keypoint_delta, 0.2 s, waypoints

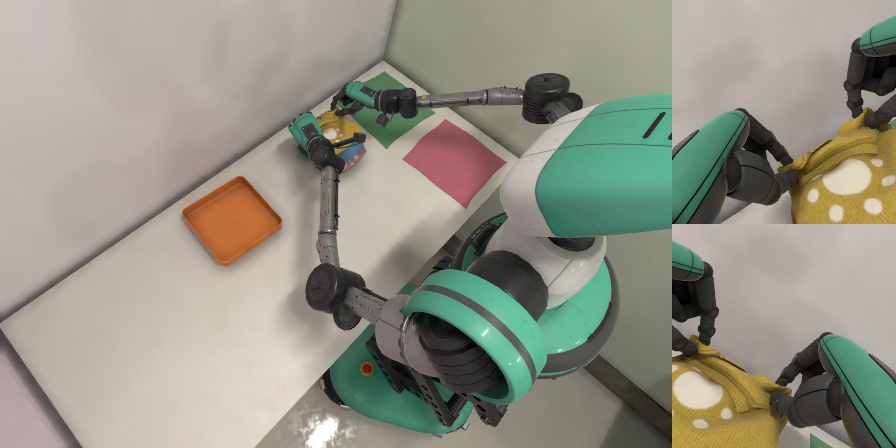R 89 880 845, -52 84 12, -70 -50 51, 0, tips 16 40 124, 17 58 125, 7 44 66, -10 41 59, -22 41 52. L 6 882 761, -8 84 54, 49 50 -71, 0, tips 16 -38 124, 17 -55 125, 7 -43 67, -10 -42 59, -22 -40 53. Base. Camera 992, 9 88 46, 100 -10 0

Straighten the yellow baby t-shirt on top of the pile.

R500500500509507493491493506t498486500i498509500m499499508r500499507l501498506 L500500500506507490493494509t498512500i498488500m500499506r501501506l501500505 B500500500
